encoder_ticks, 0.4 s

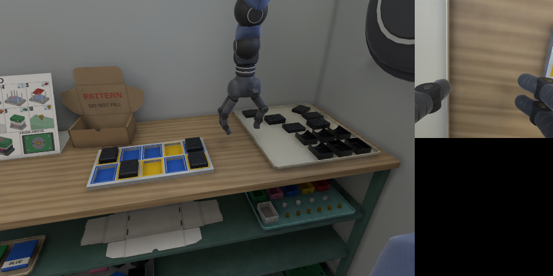R joints 13 137 -94 124 -10 12 86, 45 -802 108, 0 0 -100, 100 -3 0, 84, tips 0 -54 176, 15 53 178, -15 53 178. Torso joints 736. Base. Camera 337 -80 498, -20 -85 -49, -97 24 -2
2192,3610,977,3462,1938,2181,3031,84,0,-54,176,15,53,178,-15,53,178,736,0,0,2048

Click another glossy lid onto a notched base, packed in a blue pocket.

2231,3610,820,3403,2004,2223,2922,84,0,-55,176,15,53,178,-15,53,178,736,0,0,2048
